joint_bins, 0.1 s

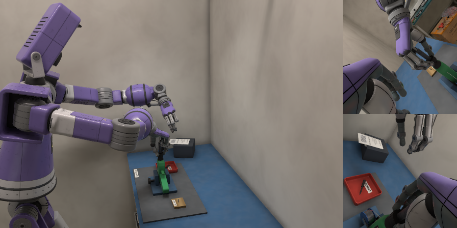R joints 86 24 -92 99 45 -62 59, 488 37 174, 0 0 -100, 90 44 0, 19, tips 10 30 123, 24 63 124, 7 65 125, -10 43 56. L joints 76 31 -51 49 112 -78 -99, 588 153 235, 28 -32 -91, 18 94 -28, 23, tips 15 -28 124, 23 -66 126, 7 -66 125, -10 -40 66. Torso joints 526. Base. Camera 208 -1286 771, 24 92 -29, 96 -26 -4

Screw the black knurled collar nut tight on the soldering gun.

125 116 131 122 122 97 163 9 128 128 128 128 128 128 128 128 128 128 128 128 128 128 128 129 128 128 129 60 128 128 128 128 128 128 128 128 128 128 128 128 128 128 128 128
